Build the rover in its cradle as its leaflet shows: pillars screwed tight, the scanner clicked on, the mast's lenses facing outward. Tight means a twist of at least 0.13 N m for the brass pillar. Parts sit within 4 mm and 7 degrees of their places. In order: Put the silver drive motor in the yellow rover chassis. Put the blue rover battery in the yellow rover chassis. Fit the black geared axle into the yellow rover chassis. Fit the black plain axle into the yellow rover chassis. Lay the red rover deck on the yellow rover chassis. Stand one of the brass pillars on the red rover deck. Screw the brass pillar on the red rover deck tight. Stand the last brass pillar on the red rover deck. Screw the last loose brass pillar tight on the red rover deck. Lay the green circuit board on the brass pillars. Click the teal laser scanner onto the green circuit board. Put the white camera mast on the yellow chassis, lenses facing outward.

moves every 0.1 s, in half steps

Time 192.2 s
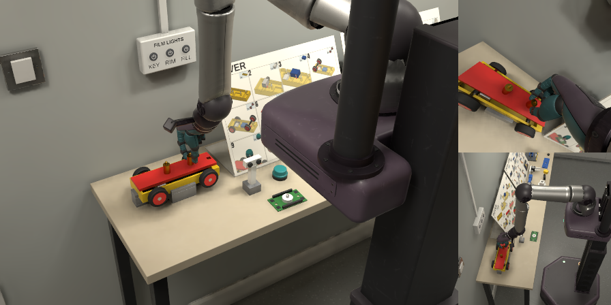C535 R468696527500600500449500586003t509534625i520559625m507545570r490542562l478541555e489557495

Rt510511496i496491496
Rt508512496
Rt504500500i499501500
Rt503497500i500504500
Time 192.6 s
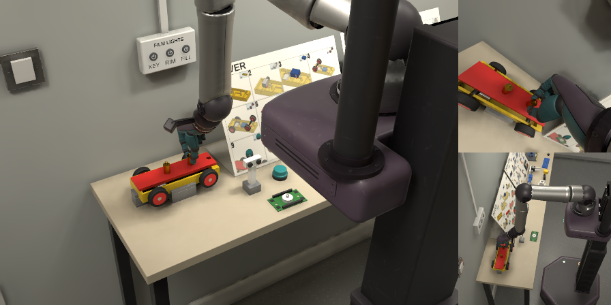C535 R468696527500600500449500586006t515532625i516561625m507545570r490542562l478541555e489557495

Rt502496500i499505500
Rt498497500i502503500
Rt492499500i507501500
Rt487503500i512496500
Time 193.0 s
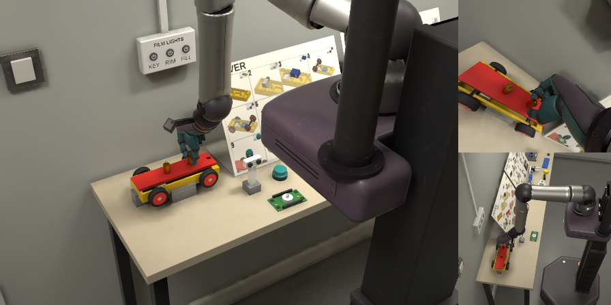C535 R468696527500600500449500586011t513529625i518565625m507545570r490542562l478541555e489557495

Rt487506500i511494500
Rt493508499i506493499
Rt502510499i499491498
Rt508511498i495489497
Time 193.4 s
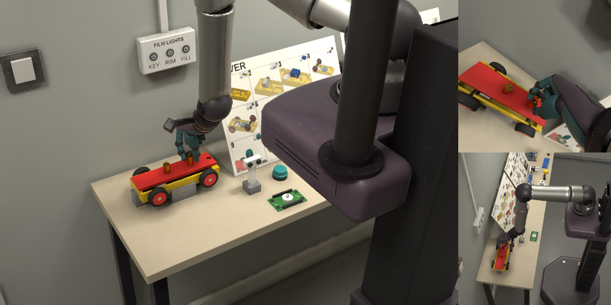C535 R468696527500600500449500586000t502536624i528557624m507545570r490542562l478541555e489557495

Rt509510498i494489497
Rt510506499i496493498
Ri496494498
Rt510506499i496494497
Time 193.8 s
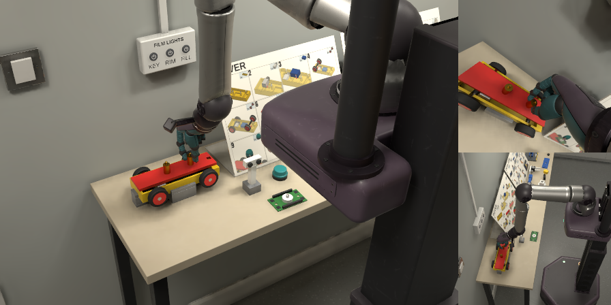C535 R468696527500600500449500586000t505536624i524556625m507545570r490542562l478541555e489557495

Rt510508498i495494497
Rt511509497
Rt511509497i496492497
Rt510510496i496491496
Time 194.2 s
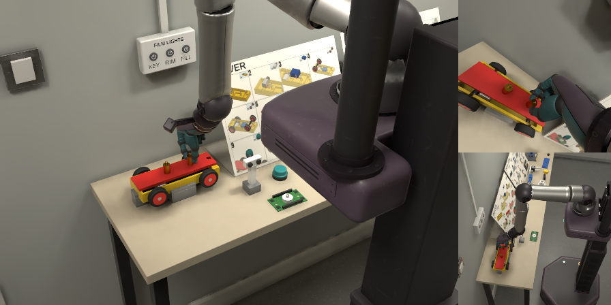C535 R468696528500600500449500586004t510533625i519559625m507545570r490542562l478541555e489557495

Rt509511496
Rt508512496
Rt503498500i499503500
Rt502496500i499505500
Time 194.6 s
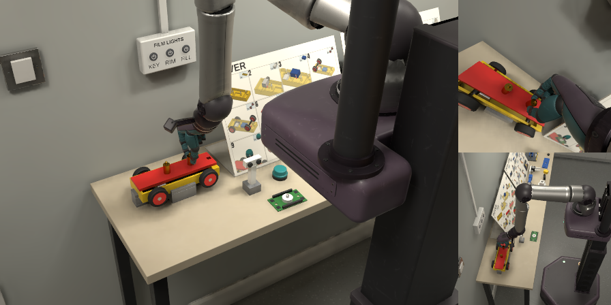C535 R468696528500600500449500586006t515532624i516561625m507545570r490542562l478541555e489557495

Rt500496500i500505500
Rt494498500i505502500
Rt488502500i510498500
Rt486506500i512495500
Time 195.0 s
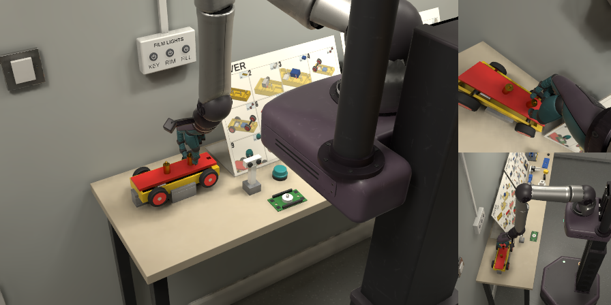C535 R468696527500600500449500586011t510529624i520564625m507545570r490542562l478541555e489557495

Rt491507500i509493500
Rt499508499i502492499
Rt506510499i496490498
Rt509511498i494489497
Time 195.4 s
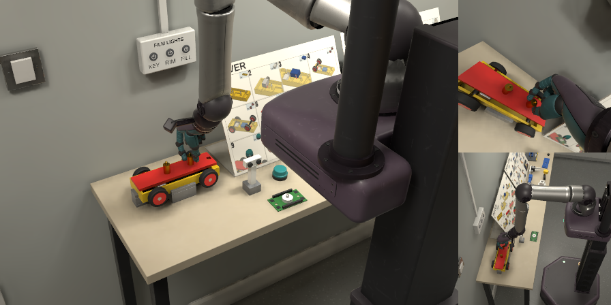C535 R468696527500600500449500586000t503537624i527556624m507545570r490542562l478541555e489557495

Rt510507499i496493498
hold
Rt510506499i496494497
Rt510507498i495494497
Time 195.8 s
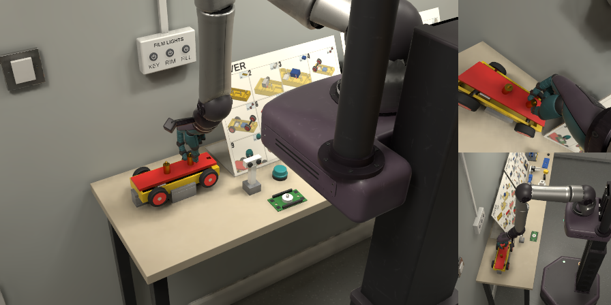C535 R468696527500600500449500586000t506536625i524557625m507545570r490542562l478541555e489557495

Rt511508497i495493496
Ri495492497
Rt510510496
Rt509511497i497490497
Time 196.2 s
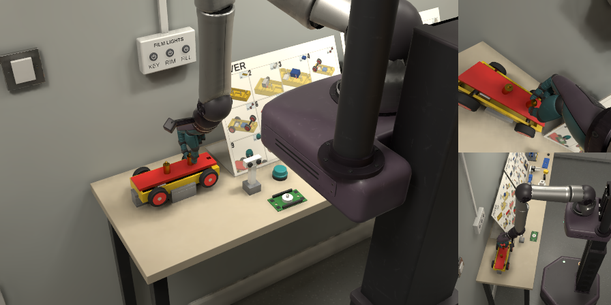C535 R468696527500600500449500586005t512533624i518560625m507545570r490542562l478541555e489557495

Rt508512496
Rt504499500i498502500
Rt503496500i499504500
Ri499505500
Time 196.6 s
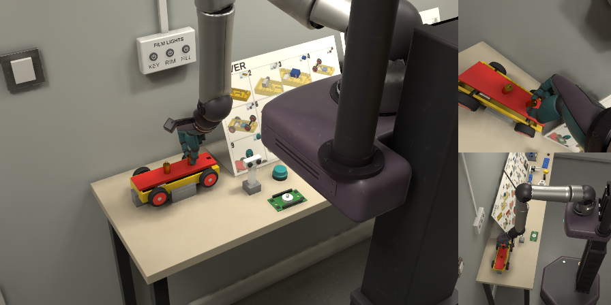C535 R468696527500600500449500586008t515531625i515562625m507545570r490542562l478541555e489557495

Rt497497500i503503500
Rt490500500i508500500
Rt486504500i512496500
Rt488507499i511494499
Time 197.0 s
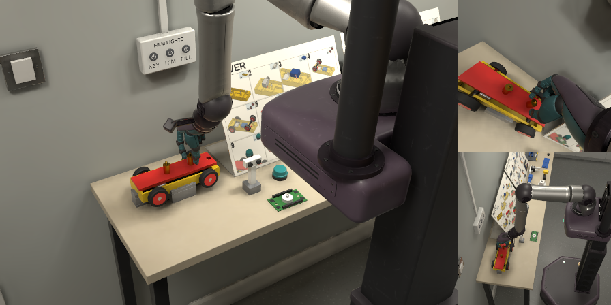C535 R468696527500600500449500586010t507529625i523564626m507545570r490542562l478541555e489557495

Rt495508499i505493499
Rt503510499i498491498
Rt509511499i495489497
Rt510507500i495492498
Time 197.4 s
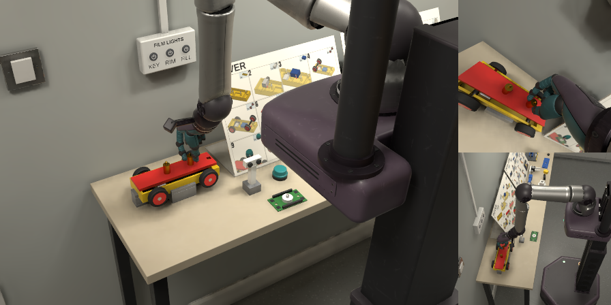C535 R468696527500600500449500586000t504538624i526555624m507545570r490542562l478541555e489557495

Rt510506499
Ri496494498
Rt510507498i496493497
Rt510508498i495493497
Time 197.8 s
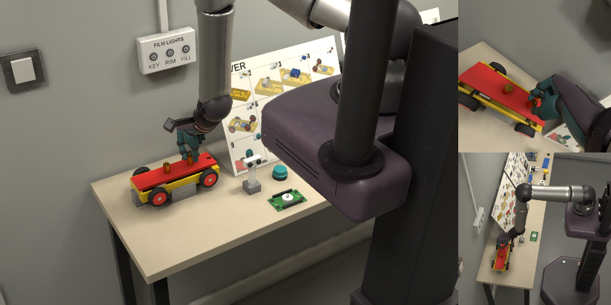C535 R468696527500600500449500586001t506535624i523557625m507545570r490542562l478541555e489557495

Rt511509497i495493496
Rt511510497i495492496
Rt510511496
Rt509511496
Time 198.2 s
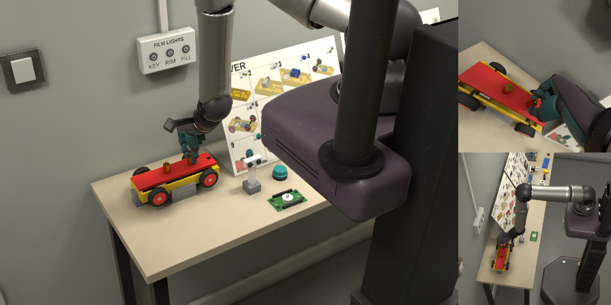C535 R468696527500600500449500586005t513533625i517560625m507545570r490542562l478541555e489557495

Rt504500499i498501500
Rt503497500i499503500
Rt502496500i499505500
Rt499497500i501504500
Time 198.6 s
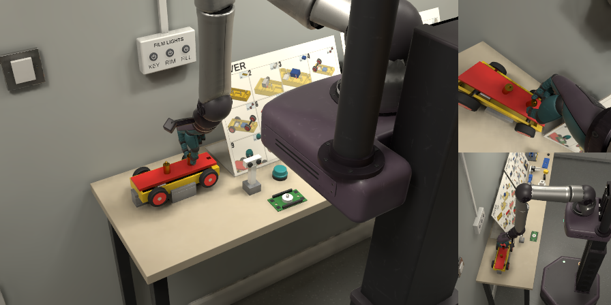C535 R468696527500600500449500586010t516529624i515564625m507545570r490542562l478541555e489557495

Rt493499500i506501500
Rt488503500i511497500
Rt487506500i512494500
Rt492507500i507493500
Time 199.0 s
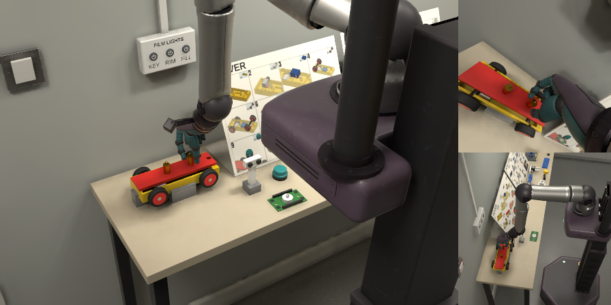C535 R468696527500600500449500586008t505531625i526562625m507545570r490542562l478541555e489557495

Rt500509500i500492499
Rt507511499i495489498
Rt509511498i494489496
Rt510506499i496493498
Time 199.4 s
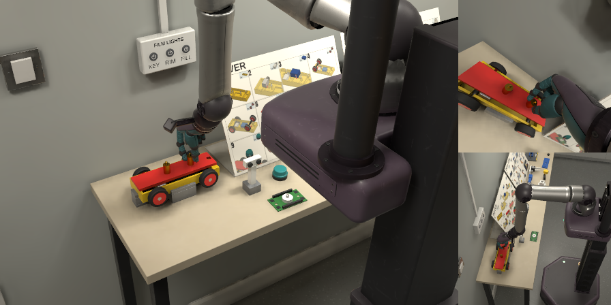C535 R468696527500600500449500586000t504538624i525555625m507545570r490542562l478541555e489557495

hold
Rt510506498i496494497
Rt510507497
Rt511508497i495493496
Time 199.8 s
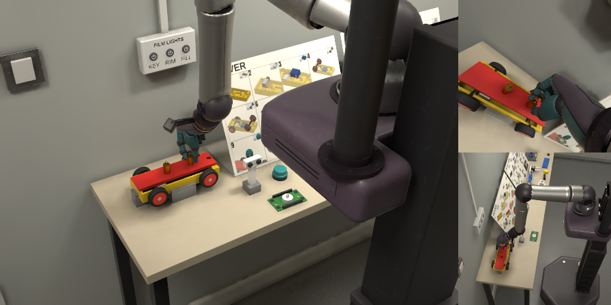C535 R468696527500600500449500586002t507535624i523558625m507545570r490542562l478541555e489557495

Ri495492496
Rt510510497
Rt509511497i497490497
Rt508512496
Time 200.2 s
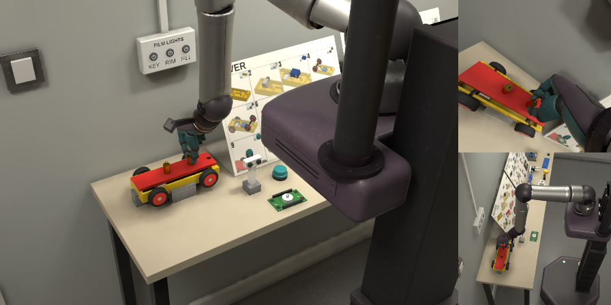C535 R468696528500600500449500586005t514533625i516560625m507545570r490542562l478541555e489557495

Rt504499500i499502500
Rt502496500i499505500
Rt500496500
Rt496497500i504503500
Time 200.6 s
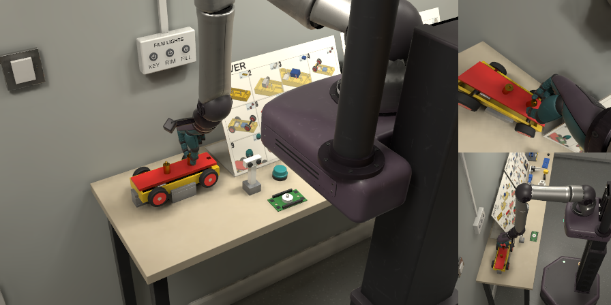C535 R468696527500600500449500586011t516529625i515565625m507545570r490542562l478541555e489557495

Rt490501500i510499500
Rt487505500i513495500
Rt489507499i509493499
Rt496508499i503492499
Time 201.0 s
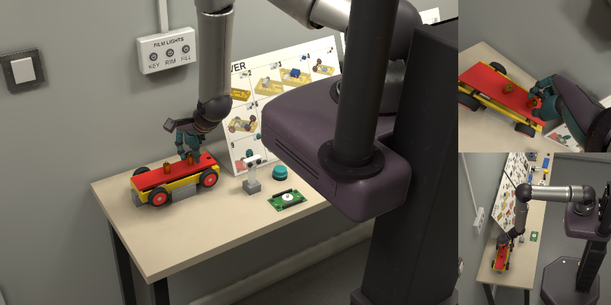C535 R468696527500600500449500586004t502534624i528559625m507545570r490542562l478541555e489557495

Rt504510499i497490498
Rt509511499i495489497
Rt510507500i495493498
Rt510506499
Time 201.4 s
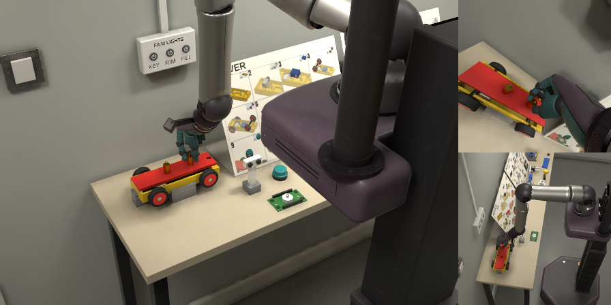C535 R468696527500600500449500586000t504538624i526555625m507545570r490542562l478541555e489557495

Ri496494497
Rt510507498i496493497
Rt510508497i495493496
Rt511509497
